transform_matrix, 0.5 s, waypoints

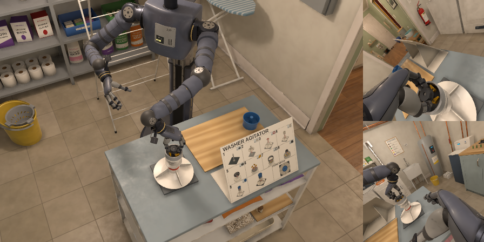R 504 -34 289, -12 88 -47, 99 13 0, 96, tips 15 -12 123, 21 106 124, 4 106 125, -13 107 122, -28 104 102. L 631 304 213, 0 0 -100, 49 -87 0, 31, tips 15 -23 125, 24 -69 125, 6 -69 126, -10 -40 66, -21 -39 60. Base. Camera 1506 731 1455, -62 -28 -73, -43 90 2
right matrix: -0.061 0.991 -0.115 0.504 0.466 0.130 0.875 -0.034 0.883 0.000 -0.470 0.289; gripper: 0.096; thumb: 0.015 -0.012 0.123; index: 0.021 0.106 0.124; middle: 0.004 0.106 0.125; ring: -0.013 0.107 0.122; little: -0.028 0.104 0.102
left matrix: 0.869 0.494 0.000 0.631 0.494 -0.869 0.003 0.304 0.001 -0.003 -1.000 0.213; gripper: 0.031; thumb: 0.015 -0.023 0.125; index: 0.024 -0.069 0.125; middle: 0.006 -0.069 0.126; ring: -0.010 -0.040 0.066; little: -0.021 -0.039 0.060
base: 0.000 0.000 0.000

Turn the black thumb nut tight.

right matrix: -0.061 0.991 -0.115 0.503 0.465 0.131 0.876 -0.034 0.883 0.000 -0.469 0.290
left matrix: 0.781 0.624 -0.008 0.630 0.624 -0.781 -0.002 0.301 -0.008 -0.004 -1.000 0.212; gripper: 0.013; thumb: 0.017 -0.045 0.119; index: 0.022 -0.058 0.122; middle: 0.005 -0.058 0.122; ring: -0.010 -0.040 0.062; little: -0.020 -0.039 0.056
